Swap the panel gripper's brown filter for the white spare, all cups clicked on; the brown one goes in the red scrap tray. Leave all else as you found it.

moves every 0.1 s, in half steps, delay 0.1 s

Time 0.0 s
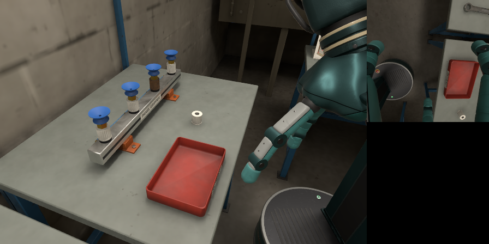C537 R543560306483597483429500571148t500416653i573542653m427542653e589533362

hold
R494494513499510501500t500506500i495497500m505497500
R485486532495524503500t500512500i490494500m510494500
R479484548493532505500t500511500i490494500m510494500
R477486557493536505500t500509500i491495500m509495500
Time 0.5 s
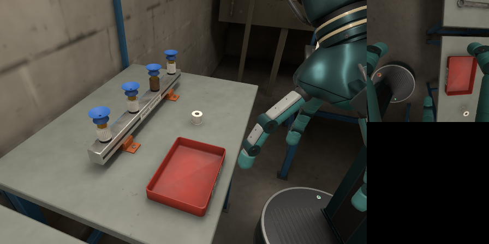C537 R540558312478596483440501580131t500427653i564537653m436537653e591536366

R474490560493536505500t500506500i491495500m509495500
R471494560495536506500t500505500i491495500m509495500
R471496560495536506500t500505500i491495500m509495500
R470496561492536506500t500507500i491495500m509495500
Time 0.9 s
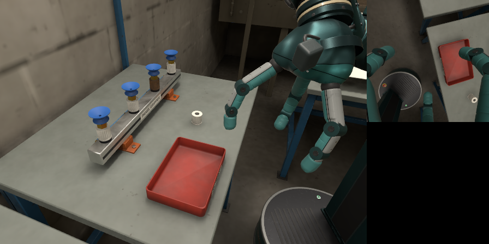C537 R534556324470594485463503593110t500434653i553531653m447531653e593541373

R469498566492536506500t500508500i491495500m509495500
R469498569495536506500t500508500i490494500m510494500
R468496570495536506500t500508500i490494500m510494500
R466498572495536506500t500508500i490494500m510494500
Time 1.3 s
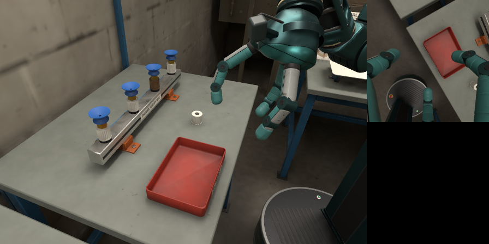C537 R528556337464592488485507599089t500442653i544525653m456525653e595544378

R465498576493538505500t500508500i495497500m505497500
R462500579493536505500t500509500i495497500m505497500
R460500585495536506500t500512500
R459500589495536506500t500505499i491495498m509495498
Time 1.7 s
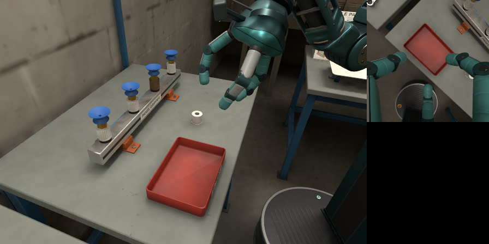C537 R519555356458590495514512598068t500455653i535520653m465520653e597546387

R456500592495536506500t500516496i477487492m523487492
R454500595495534506500t500502500i499500500m501500500
R452502597495532506500t500500501i507504502m493504502
R452502597495530506500
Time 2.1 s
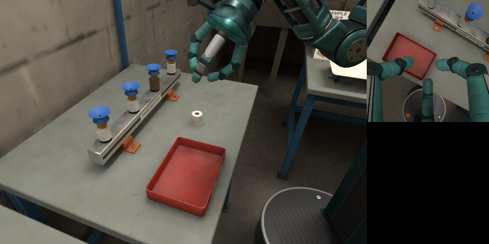C537 R511556373454589501535517592046t500464652i525514650m475514650e597547392

R455502596496528504500
R455502596496524504500
R454504598496520504500
R452506597497518503500
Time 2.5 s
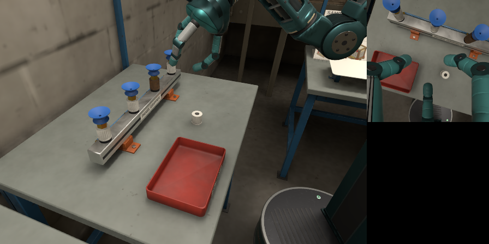C537 R501556394452588507551522583062t500461653i533519653m467519653e594545399

R452506597497516503500
R455506596497514503500
R454508598500512503500
R454510598500510503500
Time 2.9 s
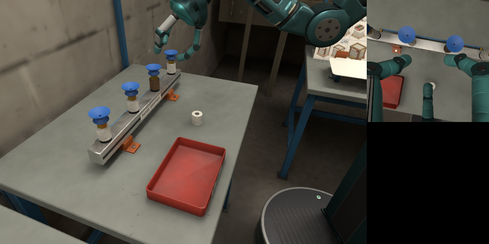C537 R490558418452587511561524576062t500461653i534519653m466519653e587539409

R457516588
R465522576499502501500
R478518550
R490508520
